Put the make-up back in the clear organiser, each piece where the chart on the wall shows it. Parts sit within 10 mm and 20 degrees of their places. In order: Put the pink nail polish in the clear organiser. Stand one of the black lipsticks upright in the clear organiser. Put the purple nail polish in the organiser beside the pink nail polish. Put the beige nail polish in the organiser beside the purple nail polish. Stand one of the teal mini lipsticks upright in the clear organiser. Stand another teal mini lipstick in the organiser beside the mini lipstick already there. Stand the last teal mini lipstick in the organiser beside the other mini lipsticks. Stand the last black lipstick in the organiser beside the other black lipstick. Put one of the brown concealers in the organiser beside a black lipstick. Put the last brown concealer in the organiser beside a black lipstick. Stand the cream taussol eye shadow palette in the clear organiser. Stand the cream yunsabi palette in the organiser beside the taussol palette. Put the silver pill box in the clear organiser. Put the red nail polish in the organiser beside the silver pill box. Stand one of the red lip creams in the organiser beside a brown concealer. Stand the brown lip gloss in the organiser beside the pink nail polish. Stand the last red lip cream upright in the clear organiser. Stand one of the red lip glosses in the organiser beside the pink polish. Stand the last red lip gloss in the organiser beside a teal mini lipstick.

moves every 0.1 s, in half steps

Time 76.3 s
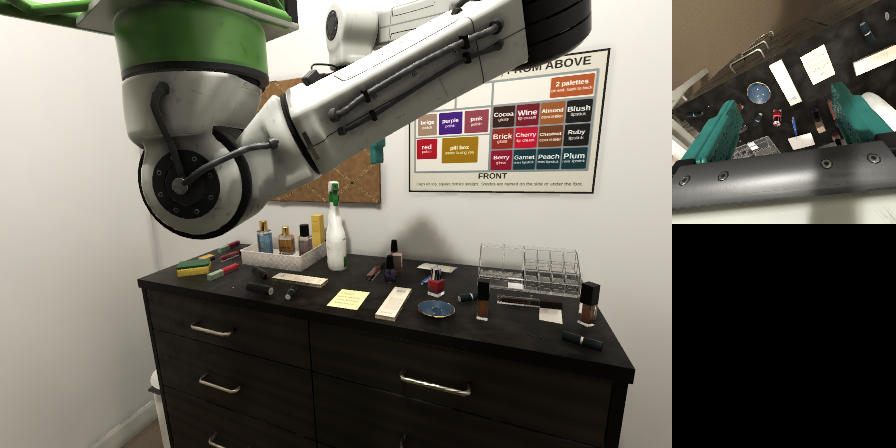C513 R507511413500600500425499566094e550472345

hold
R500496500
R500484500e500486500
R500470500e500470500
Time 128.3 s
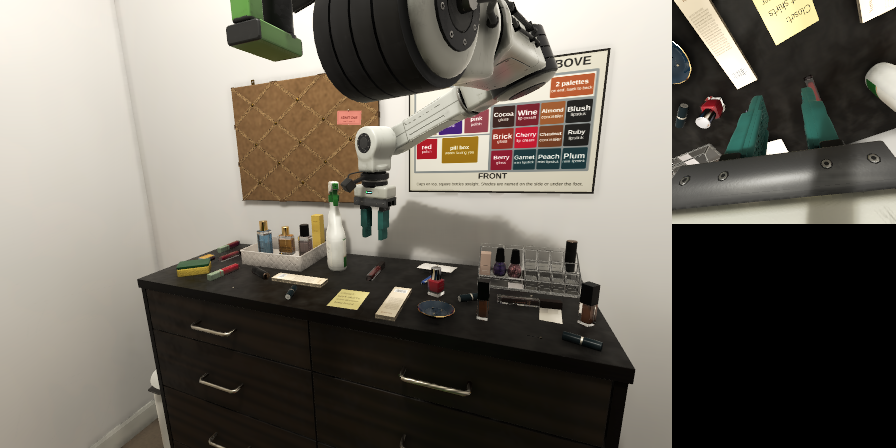C513 R518560458498600502421497561037e575473399

R377510488498450499500
R376512490498452499500
R377514491498456499500
R378518489500462497500
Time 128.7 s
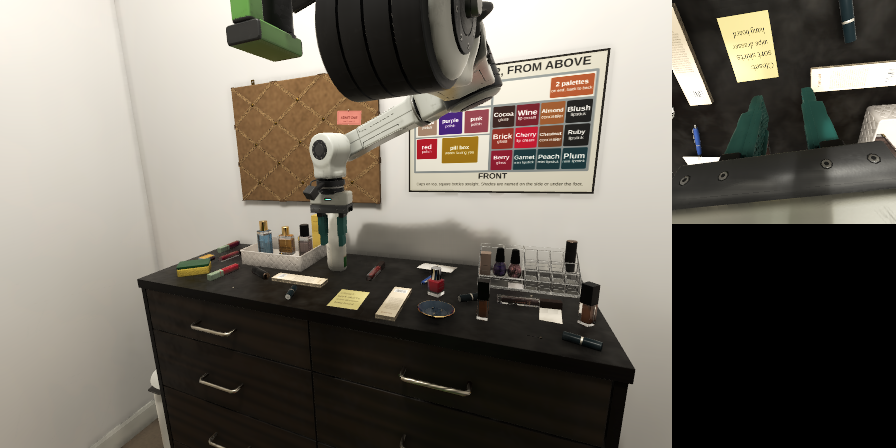C513 R492563455499600500405499531037e559476411

R381526489500470497500
R390532491500482500500
R406538494500492500500
R434540494
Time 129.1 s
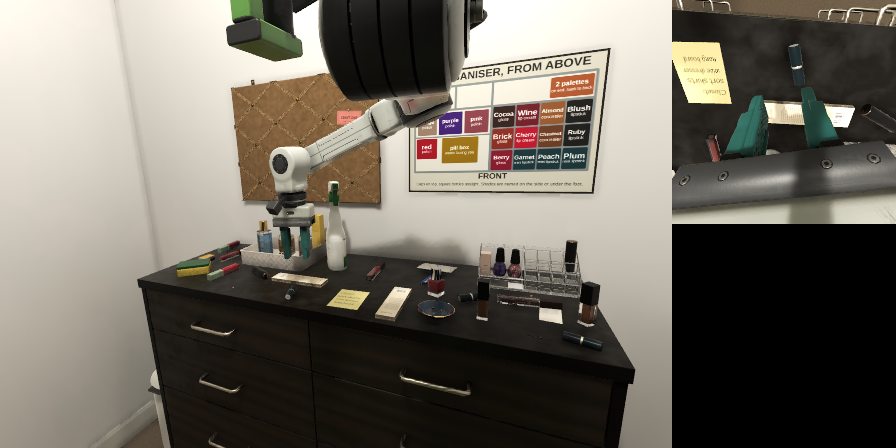C513 R472569454500600500402500519037e540481419

R461536496
R486522498502500501500
R496508499
hold
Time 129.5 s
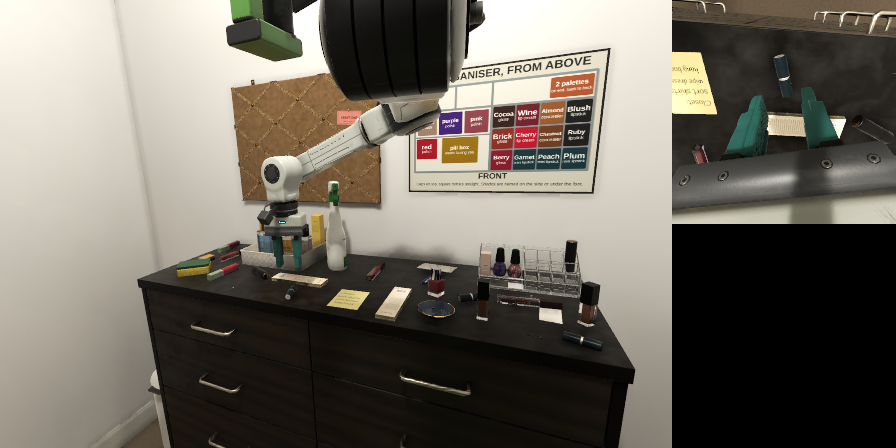C513 R466575453500600500402500519037e535485420

hold
R500526500
R500552500500498500500
R500570497
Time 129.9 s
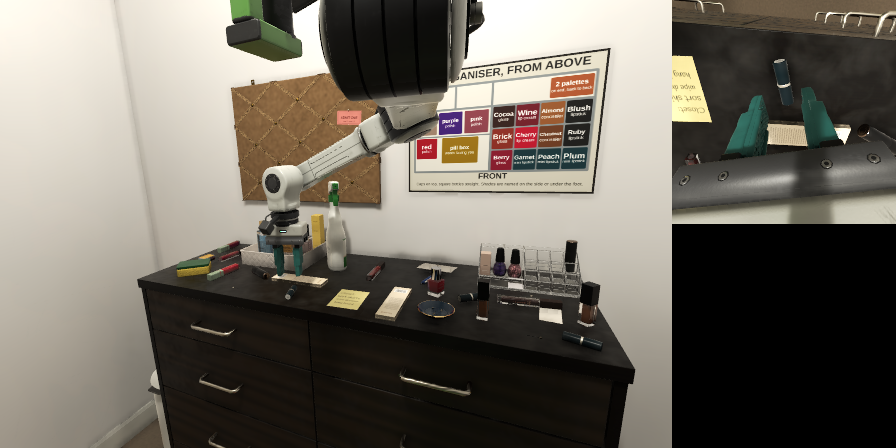C513 R466582453500600500402500518037e534488420

R500570497500498500493
R498560499
R500542500500500500493
R500522500
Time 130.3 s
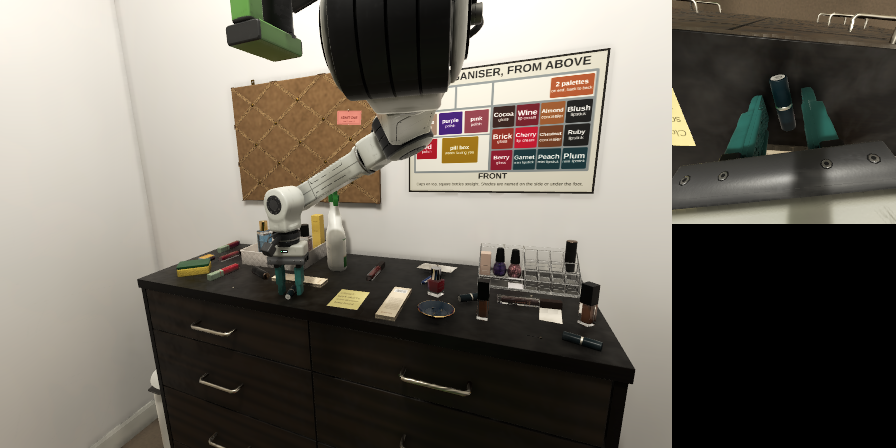C513 R466593453500600500402500518036e532497419

R500506500
R500500500500500500493
hold
R500498500500500500493
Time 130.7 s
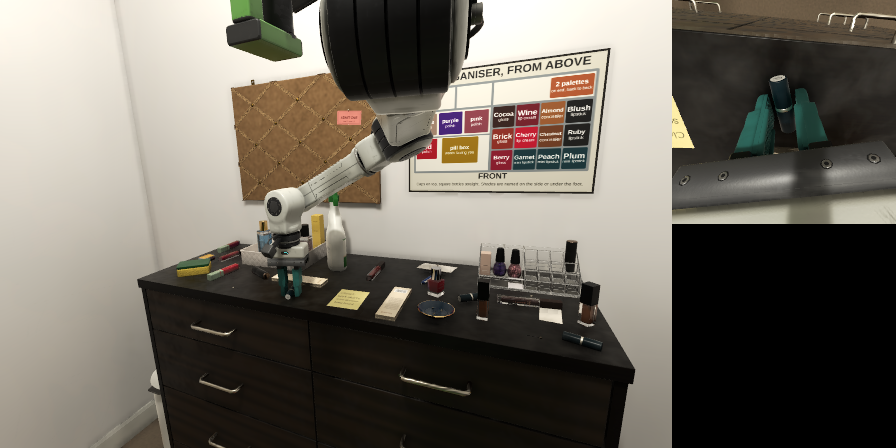C513 R466594453500600500402500518021e531497419

hold
R498498499500500500493
hold
hold
hold
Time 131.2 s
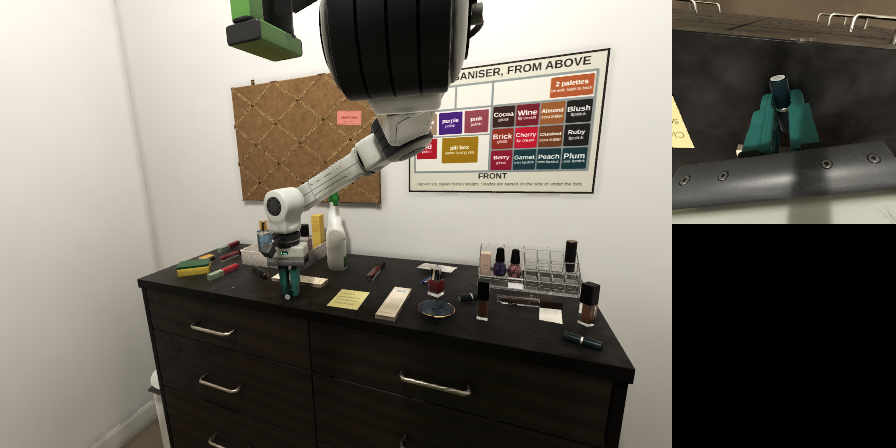C513 R466594453500600500402500518016e531497419

R501480498502506501493
R501462498502518501500
R501458498500538500500
R498466499497556500500
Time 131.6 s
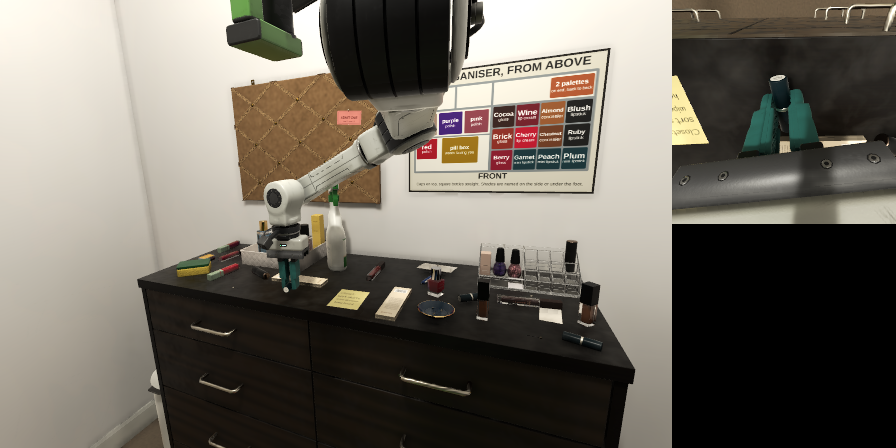C513 R466589453500600500404500527016e533493420

R497472495499572502500
R496478492500580500500
R496488492500584500500
R495496491500582500500
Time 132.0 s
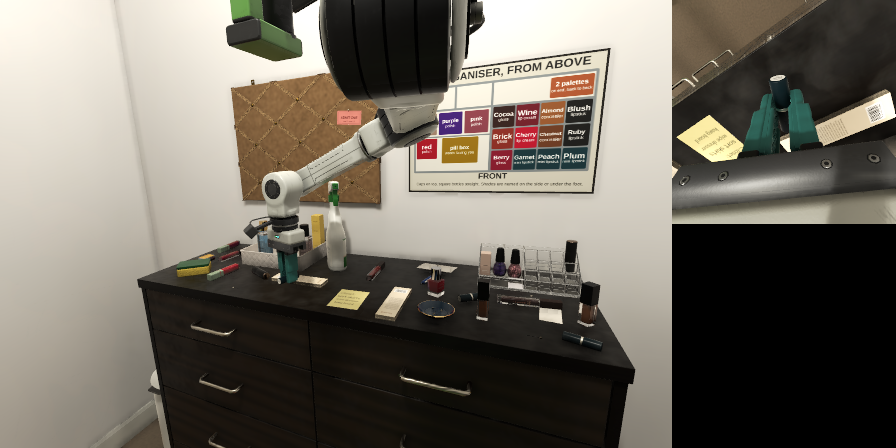C513 R466583451499600500437500577016e534490420

R495506491500574500500e497498500
R495514491500564500500e494500500
R496524492500548500500
R498528493500530500500
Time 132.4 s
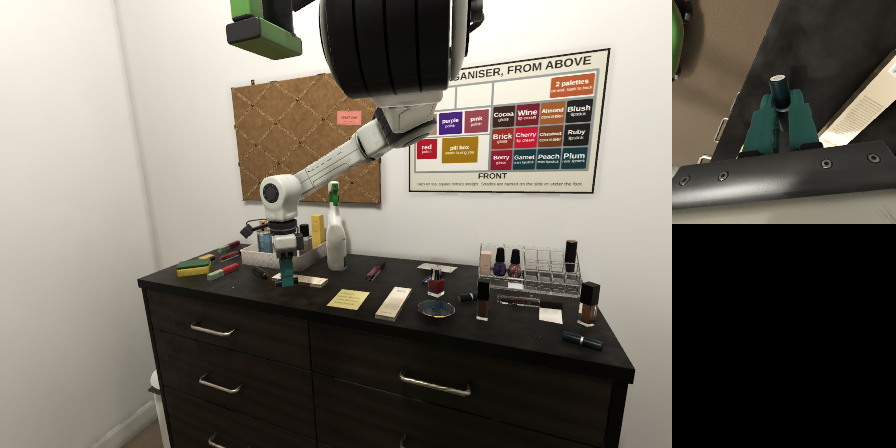C513 R465585450499600500475500597016e533491420

R500520497500514500500
hold
hold
hold
R500510500
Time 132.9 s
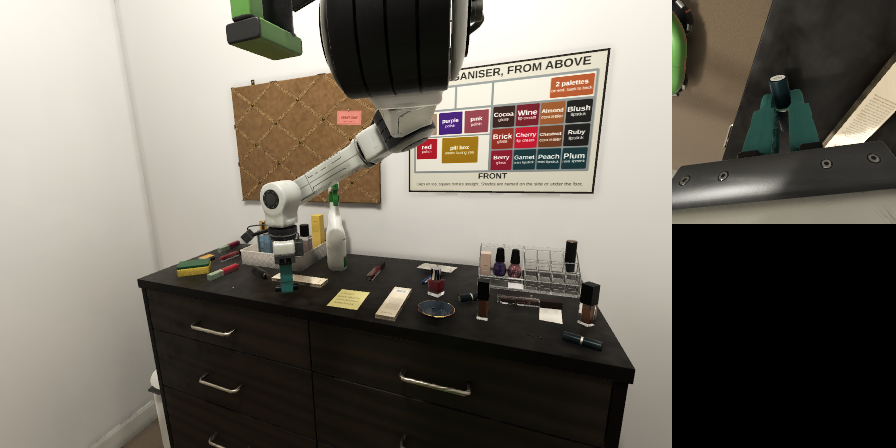C513 R465589449499600500485500599016e533493420

R500520500500502500500
R498520499
R498512499
R500508500
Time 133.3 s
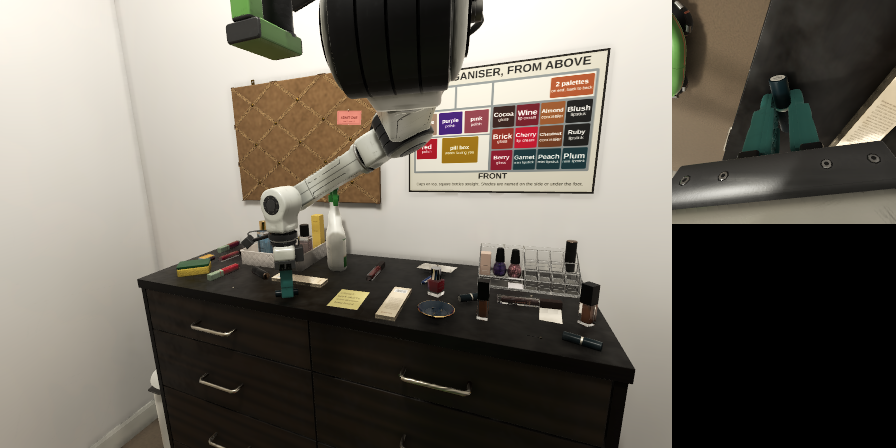C513 R464593449499600500486500599016e532495420

R500506500500500500529
hold
hold
hold
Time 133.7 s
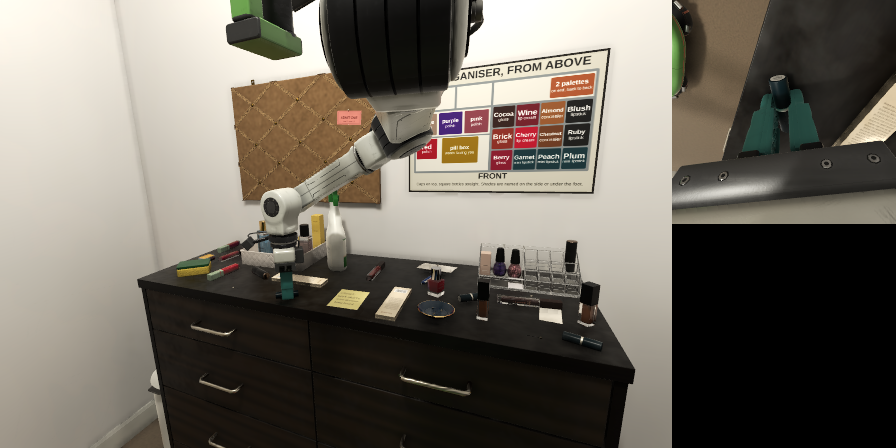C513 R465593449499600500486500599017e531496420

hold
hold
hold
hold
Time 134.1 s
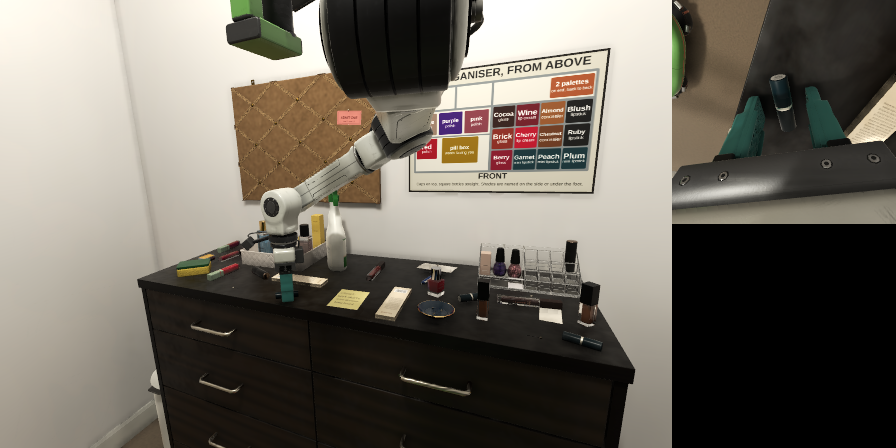C513 R465593449499600500486500599045e531496419

hold
R500500500
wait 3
R500474500
R498450499500500506492
R500432500498500524500
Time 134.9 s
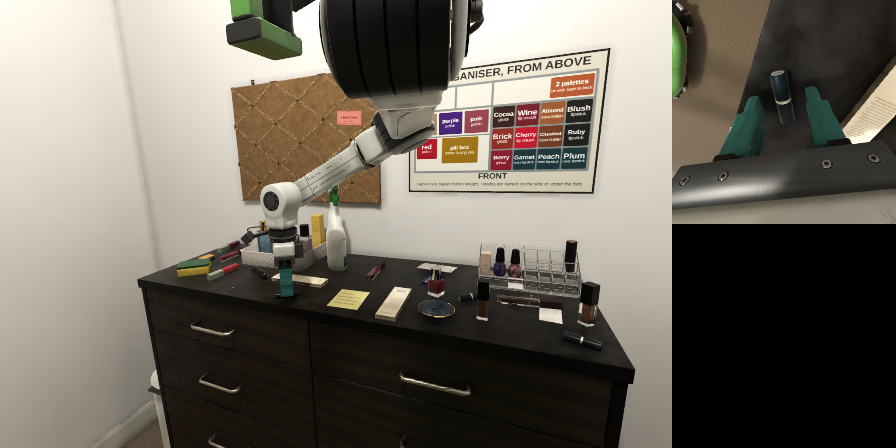C513 R464590449499600500486500599045e533493420

R504430498493498546500
R514430502490498565500
R524434502487500578500
R535444505488500583500
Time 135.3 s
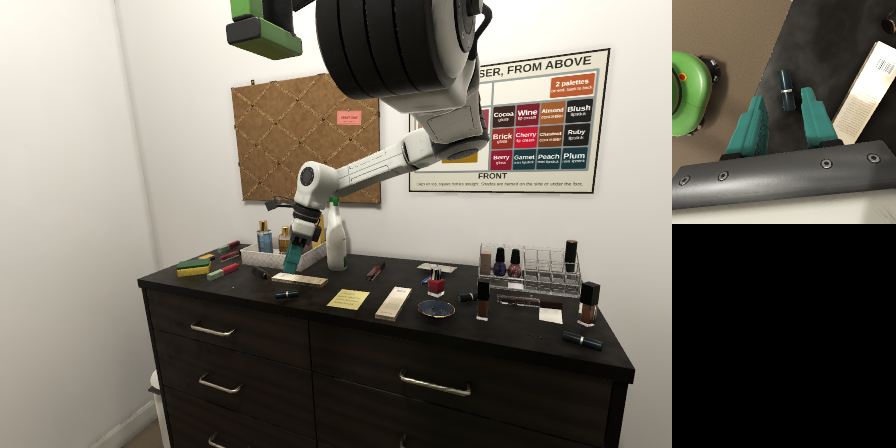C513 R467574449457590493485500599037e558500408

R542460506490500580500
R539484507492500569500
R530508504492500556500
R512526502495500537500
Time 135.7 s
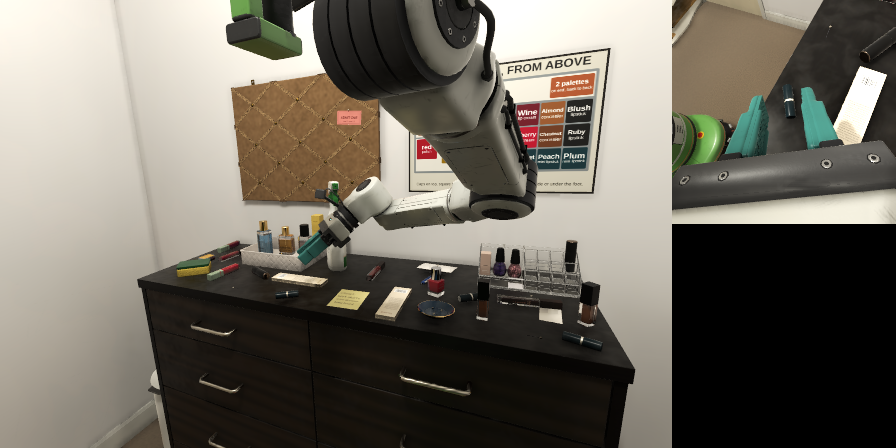C513 R474569451422561488485499599037e567525389

R498534499497500519500
R494524498499500507500
R498510499
hold
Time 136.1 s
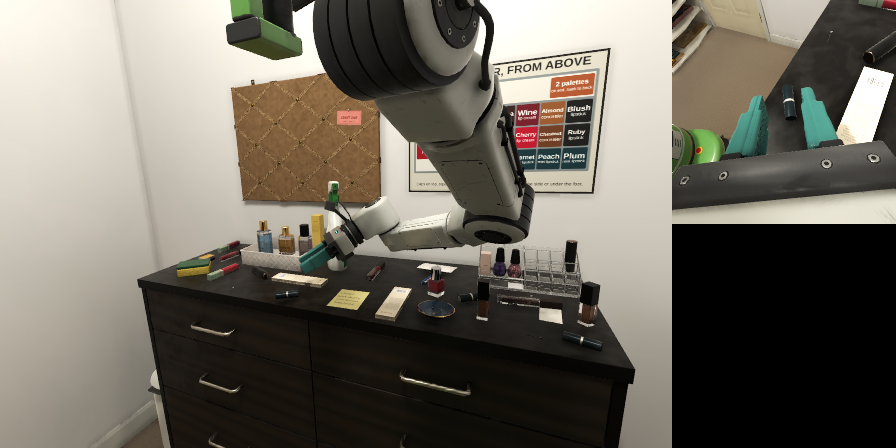C513 R475574451414550487485499599037e564531386

R500500500
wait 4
R499498502
hold
hold
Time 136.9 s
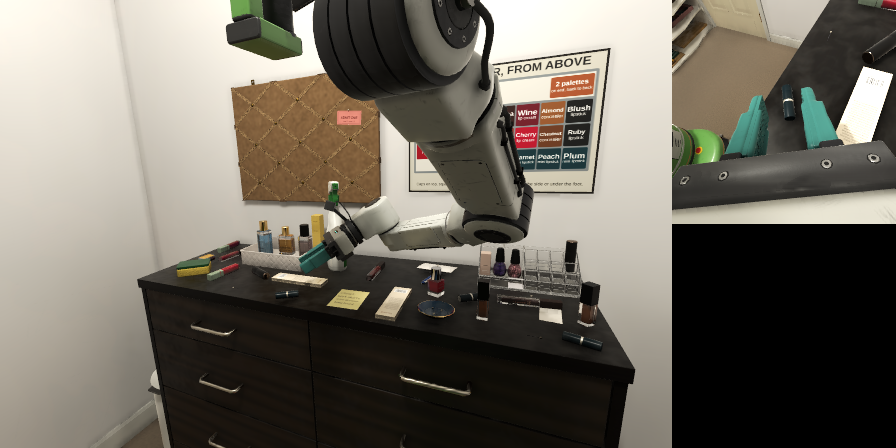C513 R474574451414550487485499599037e564531387

hold
R490524497
R478548495
R471560494497502500500
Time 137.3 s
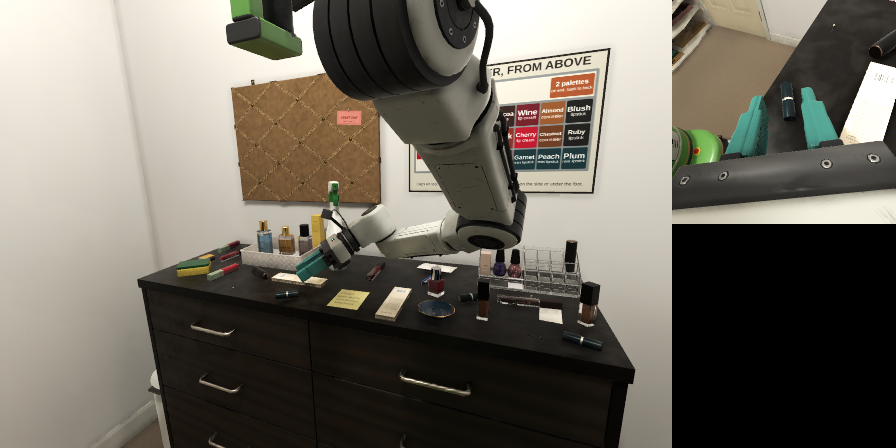C513 R471581450414550487485500599037e562534387

R473560495497502500493
R475552495
R483536496501500498493
R491518498
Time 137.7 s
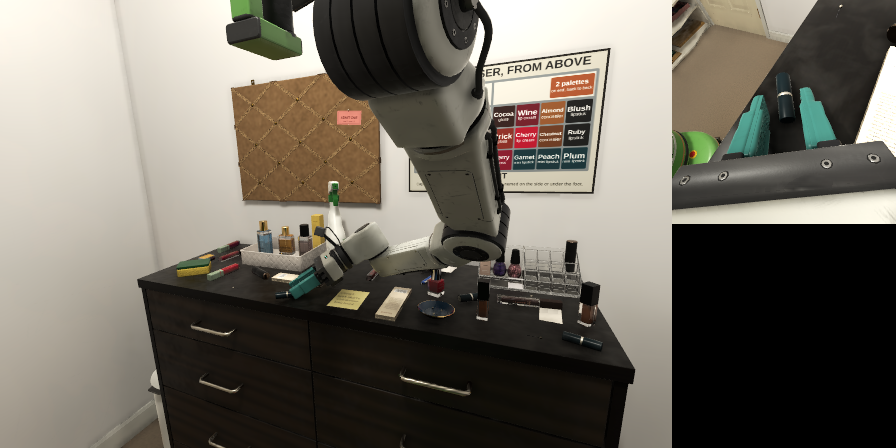C513 R467590449414550487486500599030e555538387

hold
R500500500500500500493
hold
R500498500500500500493
hold
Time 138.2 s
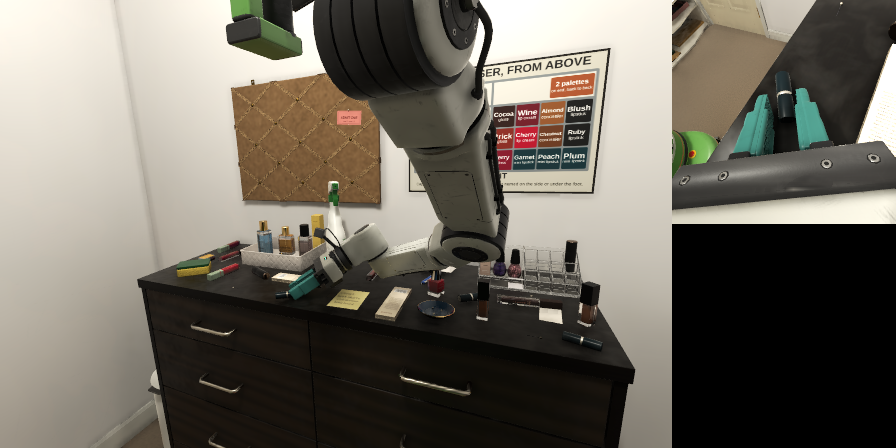C513 R467591449414550487486500599023e555539387

R500500500500500500493
hold
R500500500500500500493
hold
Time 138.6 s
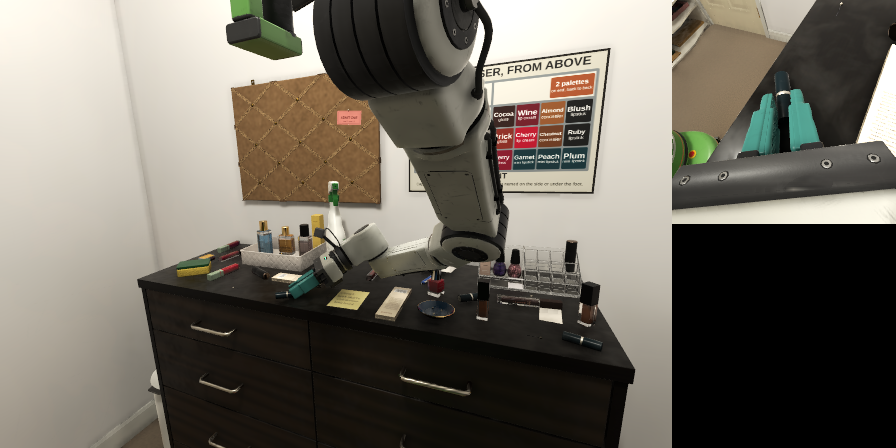C513 R467591450414550487486500599016e555539387

hold
R504474498
R515448497
R546434494
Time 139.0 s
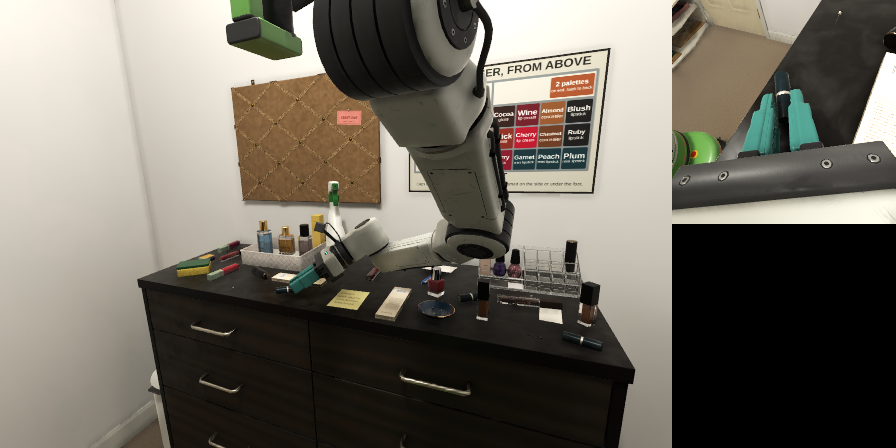C513 R468586449414550488486500599016e558537386

R577436489
R604444485501496496500
R616456483502490488500
R623464481503486481500
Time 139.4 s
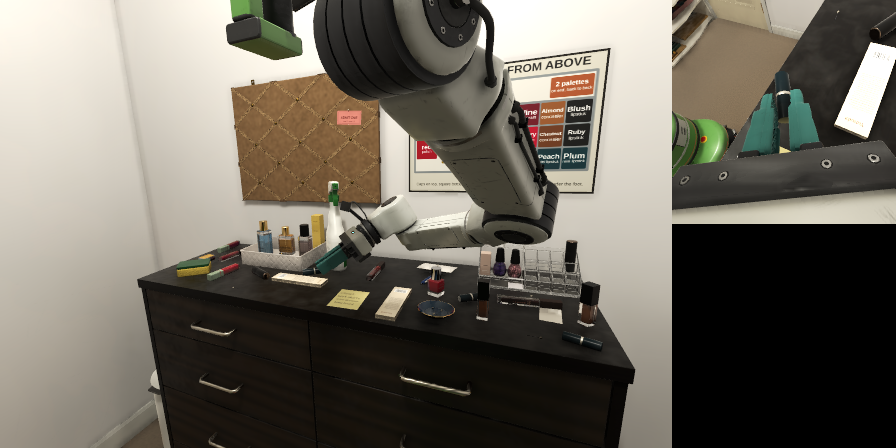C513 R485575447416553487484500599016e572529381

R626470480504484477500
R630476481506482471500
R630480481509478468500
R632482483510476466500
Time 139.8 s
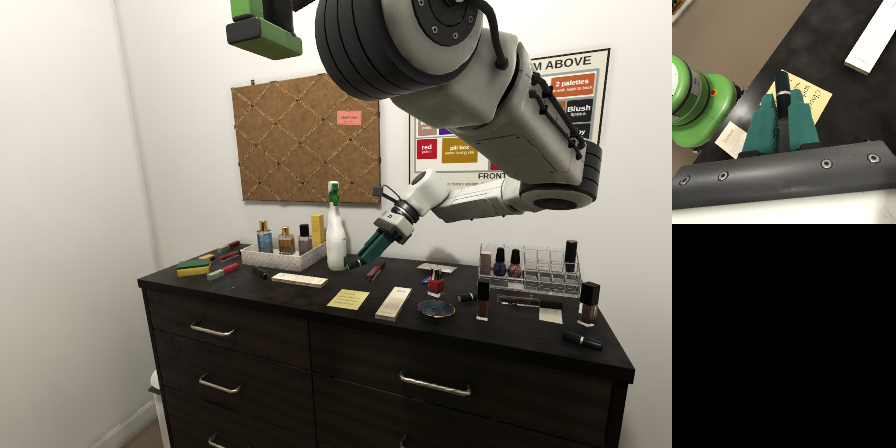C513 R516569443431570479471499596016e584515378

R633484484511476465500
R635486482512476463500
R635486482515476463500
R636488484518474463500
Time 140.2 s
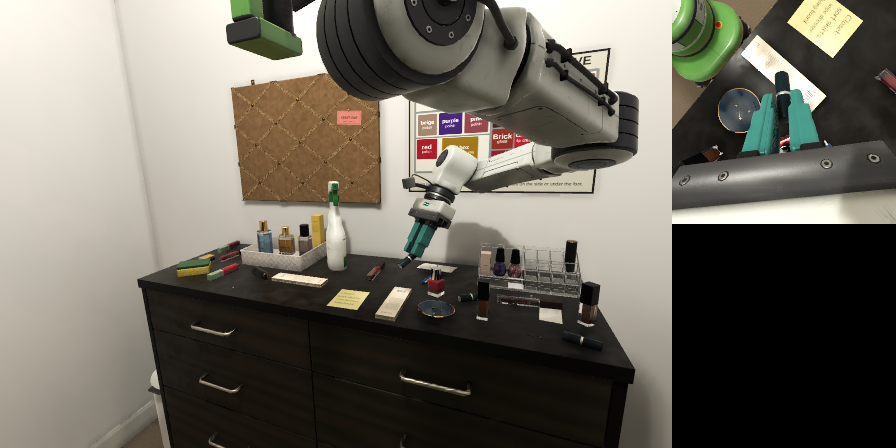C513 R541566440452585477457500590016e592500374

R637488486520474464500
R635490488522474464500
R635492488525472464500
R635494488528472466500
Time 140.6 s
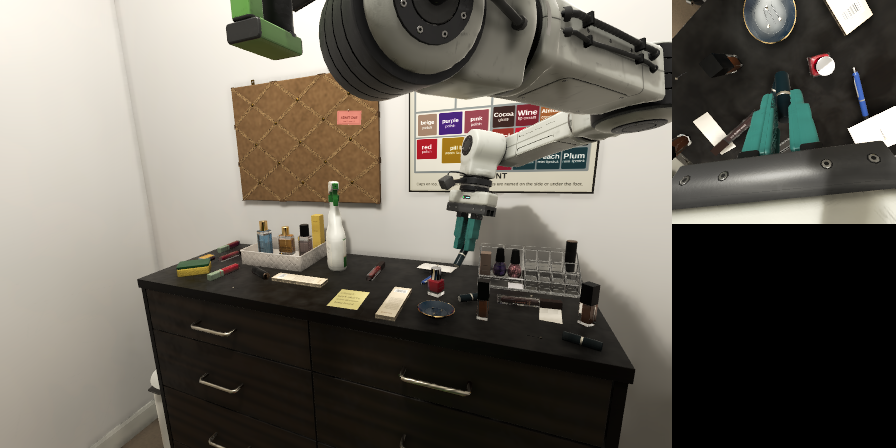C513 R573564437484598487438500578016e599488365

R635494491531472466500
R634496492533472467500
R631498493534472469500
R631500493536472470500
